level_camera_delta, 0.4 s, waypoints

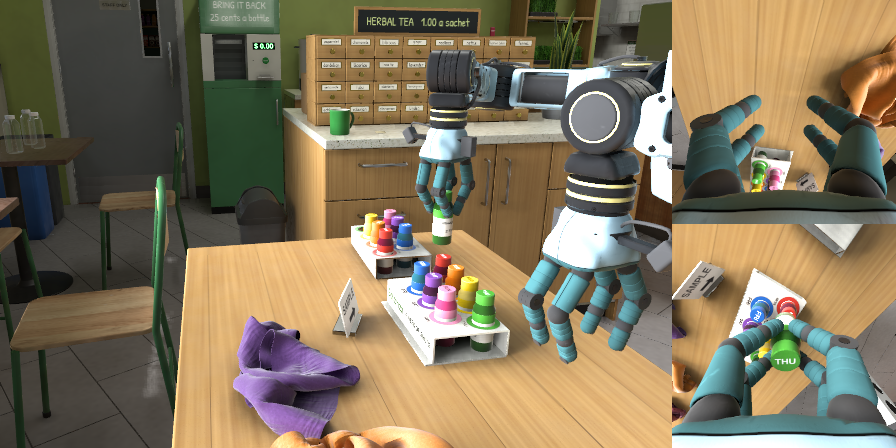R 182 252 923, 0 100 -1, 74 1 67, 4, tips 19 -8 130, 19 13 130, -19 13 131, -19 -10 130. L 248 276 517, 0 100 0, -93 0 -37, 46, tips 19 31 131, 19 -31 131, -19 -31 131, -19 31 131. Base. Camera 436, 0 29 96, 100 0 0

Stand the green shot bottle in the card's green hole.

R441500659501500500496t499507497i500489495m500488495r500509496 L500500500500500500499i500500500m500500500r500500500 B500500500
